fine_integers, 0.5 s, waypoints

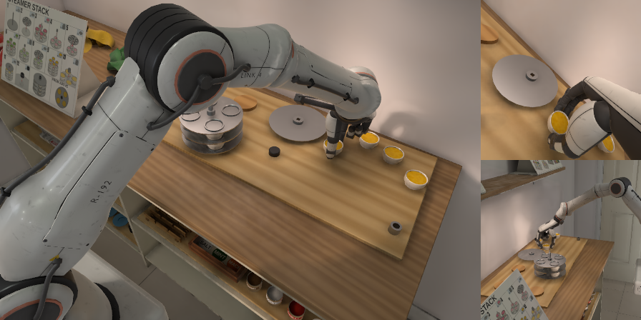R 784 -184 887, 0 0 -100, 98 18 0, 47, tips 21 32 176, 34 99 178, 9 100 177, -14 57 92, -30 56 83. Base. Camera 55 -348 1514, 60 39 -70, 55 -83 1
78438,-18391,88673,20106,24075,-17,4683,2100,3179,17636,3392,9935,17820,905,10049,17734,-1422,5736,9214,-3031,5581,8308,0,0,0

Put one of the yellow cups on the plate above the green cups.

77656,-16803,91002,20106,24074,-18,3108,2240,4672,17358,3292,9120,17622,904,9534,17589,-1407,5825,8419,-2929,5727,7608,1,7,-2
